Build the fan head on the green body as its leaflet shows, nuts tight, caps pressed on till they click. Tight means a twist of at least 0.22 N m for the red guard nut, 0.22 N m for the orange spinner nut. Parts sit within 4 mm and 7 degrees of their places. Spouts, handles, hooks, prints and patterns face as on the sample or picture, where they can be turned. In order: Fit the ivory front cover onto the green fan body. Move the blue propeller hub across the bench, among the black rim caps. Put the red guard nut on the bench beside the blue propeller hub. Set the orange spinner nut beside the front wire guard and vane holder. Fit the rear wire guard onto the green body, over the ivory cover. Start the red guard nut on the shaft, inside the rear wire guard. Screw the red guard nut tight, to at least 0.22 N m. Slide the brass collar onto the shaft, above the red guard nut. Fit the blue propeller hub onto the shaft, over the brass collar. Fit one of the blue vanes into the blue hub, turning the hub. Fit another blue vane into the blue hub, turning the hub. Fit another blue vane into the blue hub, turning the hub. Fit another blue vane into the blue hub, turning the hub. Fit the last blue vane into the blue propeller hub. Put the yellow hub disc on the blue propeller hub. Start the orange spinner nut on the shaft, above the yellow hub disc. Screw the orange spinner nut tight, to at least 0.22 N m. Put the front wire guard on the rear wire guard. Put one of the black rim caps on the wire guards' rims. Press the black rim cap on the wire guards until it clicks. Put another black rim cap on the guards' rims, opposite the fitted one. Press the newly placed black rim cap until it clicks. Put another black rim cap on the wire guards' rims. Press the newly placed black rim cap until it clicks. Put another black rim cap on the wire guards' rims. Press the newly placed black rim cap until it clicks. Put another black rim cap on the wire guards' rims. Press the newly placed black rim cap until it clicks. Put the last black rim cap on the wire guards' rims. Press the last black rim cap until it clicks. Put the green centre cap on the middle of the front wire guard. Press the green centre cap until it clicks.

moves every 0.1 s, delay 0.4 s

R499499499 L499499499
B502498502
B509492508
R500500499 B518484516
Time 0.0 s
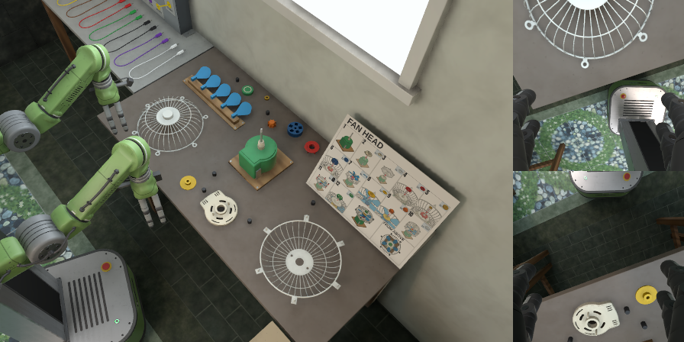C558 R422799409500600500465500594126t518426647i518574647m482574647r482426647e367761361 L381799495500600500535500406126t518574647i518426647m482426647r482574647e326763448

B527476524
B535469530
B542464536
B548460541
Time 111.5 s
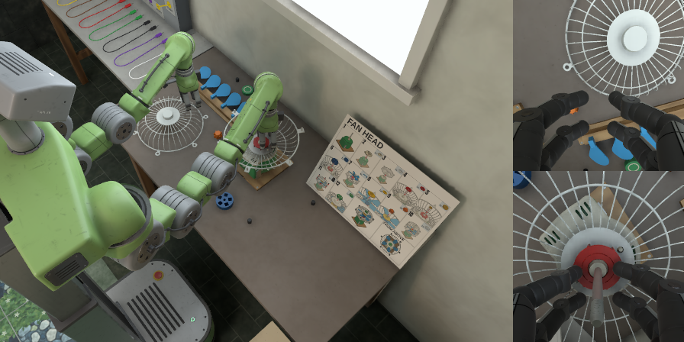C558 R510805471500600499490501599031t515476647i518523647m482523646r482478646e472756406 L444801509500600500463500593020t519518647i518482646m482482647r482518647e397759451

hold
R499499498500500500500
hold
hold
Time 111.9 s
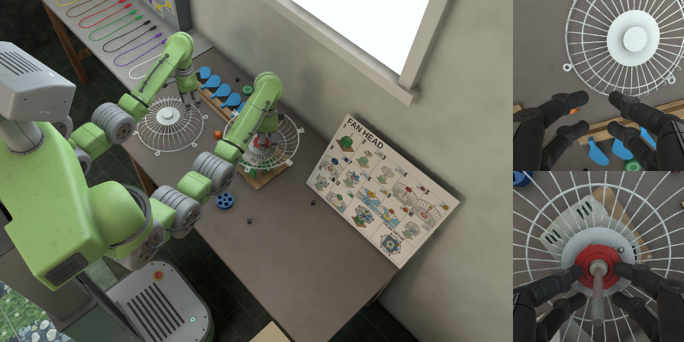C558 R510805471499600499488501599031t516476647i518523647m482522646r482478646e472756406 L444801510500600500463500593020t519518647i518482646m482482647r482518647e397759451

hold
Rt501501499
Ri500499499m500501500r500499500
Rt501499500i500501500m500502501r500497501
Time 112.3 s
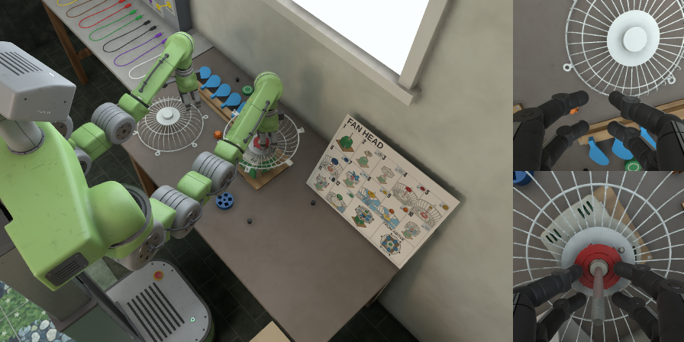C558 R510805471499600499487501599032t516476647i518524646m482522646r482478646e472756406 L444801509500600500463500593020t519518647i518482646m482482647r482518647e397759451

Rt501498500i500502500m500504501r500496500
hold
Rt502497500i500503500m500502500r500498500
hold
Rt503498500
R499499498t503498500
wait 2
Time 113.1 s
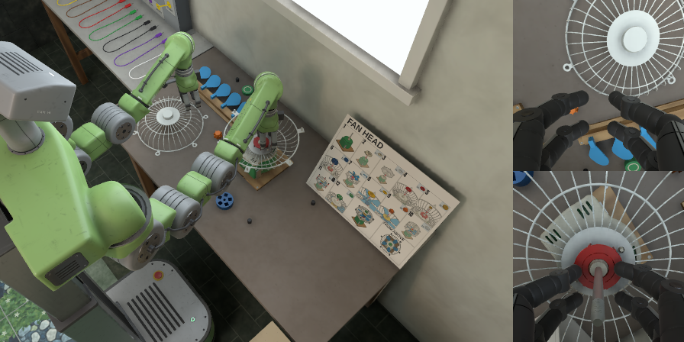C558 R510805471499600499487501599035t517474646i518526646m482526647r482474647e472756406 L444801509500600500463500593020t519518647i518482646m482482647r482518647e397759451

R500495498t500500501
R500490498
R500483498
R499479498t499501500
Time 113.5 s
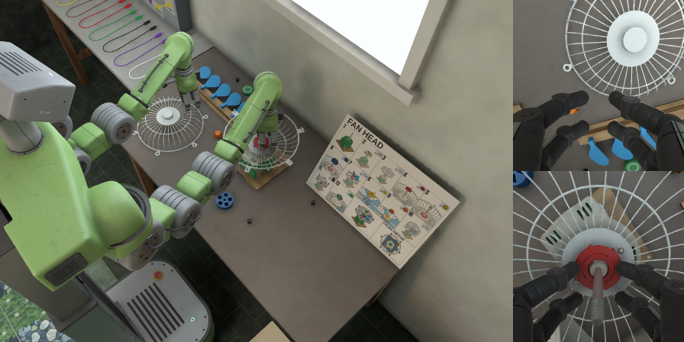C558 R510805471499600499488501599037t520473646i518526646m482526647r482474647e472756406 L444801509500600500463500593020t519518647i518482646m482482647r482518647e397759451

R499485498
hold
R500499498i500499500
hold
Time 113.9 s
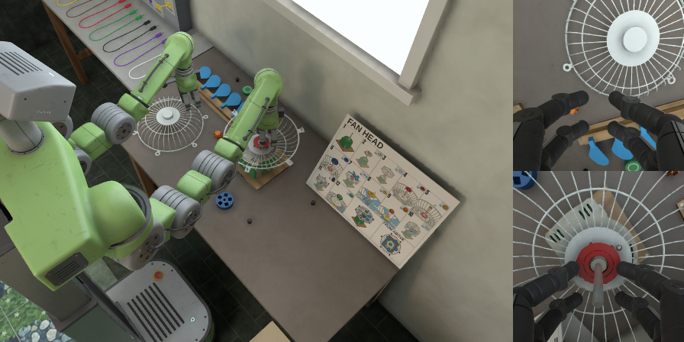C558 R510799471499600499488501599037t519473647i518527646m482526647r482474647e472754407 L444801509500600500463500593020t519518647i518482646m482482647r482518647e397759451

Lt500501500i500500501m500499500
Lt500508502i500492503m500492502r500508502
Lt500526505i500474505m500474505r500526505
Lt500542502i500457502m500457502r500544502
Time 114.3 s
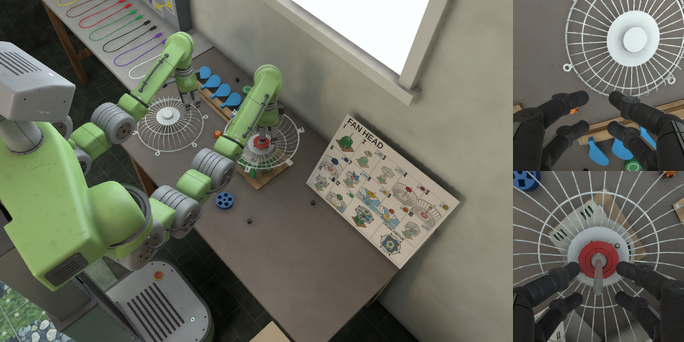C558 R510798471499600499488501599036t519474647i518526646m482526647r482474647e472753407 L444801509500600500463500593020t519518647i518482646m482482647r482518647e397759451

Lt500541498i500455497m500455497r500545497
Lt500530495i500469495m500469495r500531495
Lt500516496
hold
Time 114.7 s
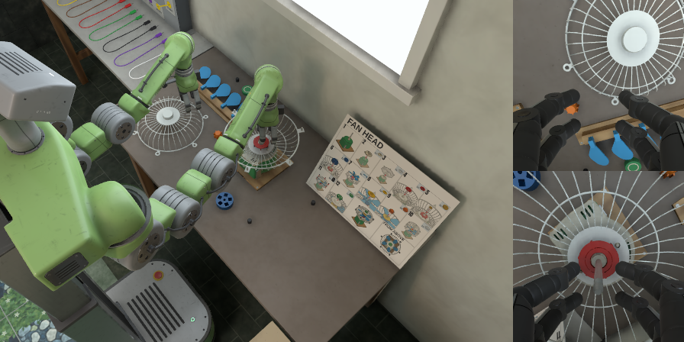C558 R510798471499600499488501599036t519474647i518526646m482526647r482474647e472753407 L444801509500600500463500593072t519545652i518457652m482457652r482543652e397759451

Lm500498499
R499497498 Lt500499500
R500488498
R500477498
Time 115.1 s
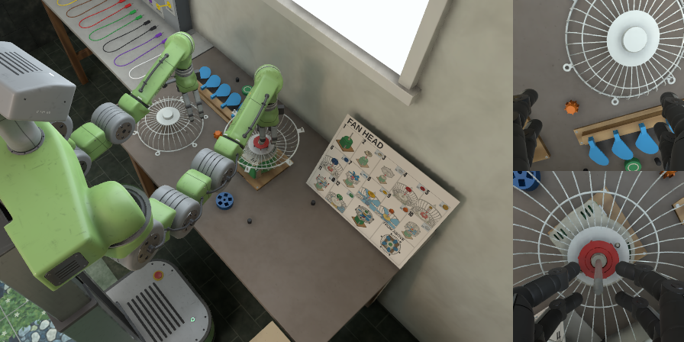C558 R510798471499600499488501599036t519474647i518526646m482526647r482474647e472753407 L444801509500600500463500593126t519575647i518427647m482427647r482573647e397759451

R502464497
R503458494
R506463484
R509477471500500500500
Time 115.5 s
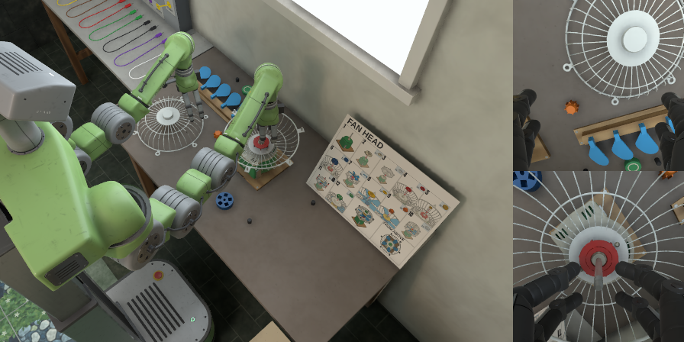C558 R510794471499600499488501599036t519474647i518526646m482526647r482474647e472751407 L444801509500600500463500593126t519574647i518426647m482426647r482574647e397759451

R513493455
R516504443
R516512436
R515515434
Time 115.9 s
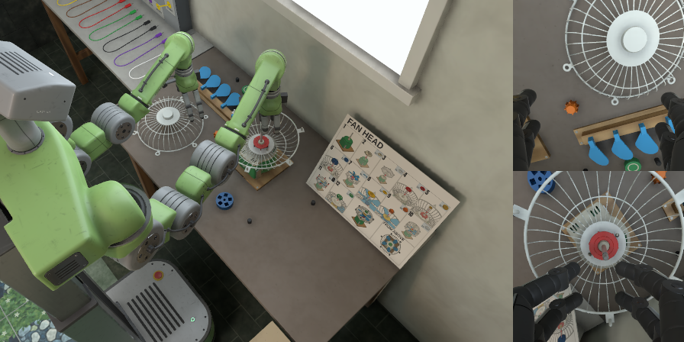C558 R513780466500600500488500599036t519474647i518526646m482526647r482474647e474744405 L444801510500600500463500593126t519574647i518426647m482426647r482574647e397759451

R515517434
R514518435
R514519436499500500500
R514520435
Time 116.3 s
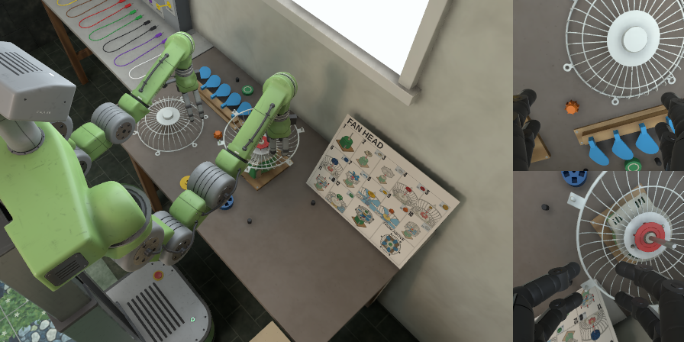C558 R519783442500600500488500599036t519474647i518526646m482526647r482474647e472749387 L444801509500600500463500593126t519574647i518426647m482426647r482574647e397759451

R514521435
R513521435
R512521435
R512521436500500500500
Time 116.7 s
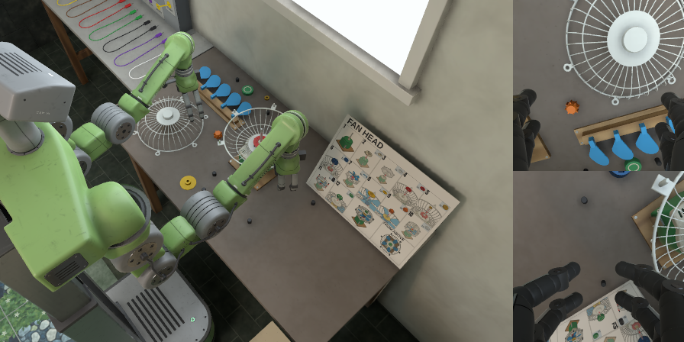C558 R525791416500600501488499599036t519474647i518526646m482526647r482474647e469756370 L444801509500600500463500593126t519574647i518426647m482426647r482574647e397759451

R512522436
R512522437
R511522437
R511522438
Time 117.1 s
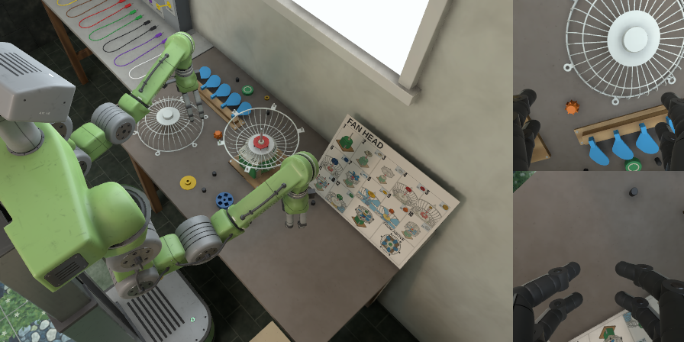C558 R530799390500600501488499599036t519474647i518526646m482526647r482474647e465763358 L444801509500600500463500593126t519574647i518426647m482426647r482574647e397759451

R509523441
R508521447
R506516459
R504512472
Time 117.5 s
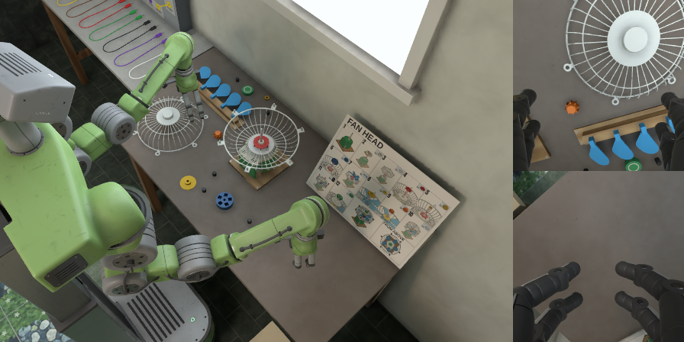C558 R535808364500600501488499599036t519474647i518526646m482526647r482474647e463769349 L444801509500600500463500593126t519574647i518426647m482426647r482574647e397759451

R501506486
hold
hold
hold
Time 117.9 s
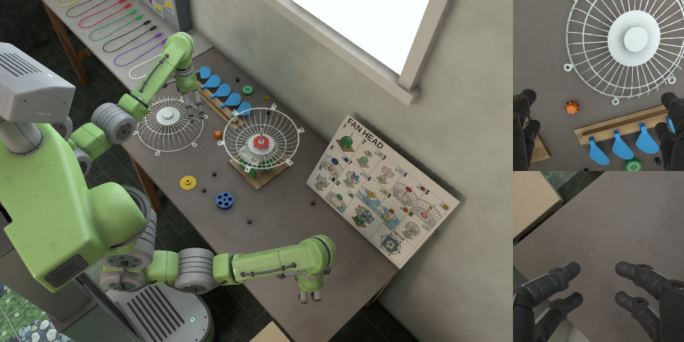C558 R538816347499600501488499599036t519474647i518526646m482526647r482474647e463772344 L444801509500600500463500593126t519574647i518426647m482426647r482574647e397759451

hold
hold
R499499501
Re494477500
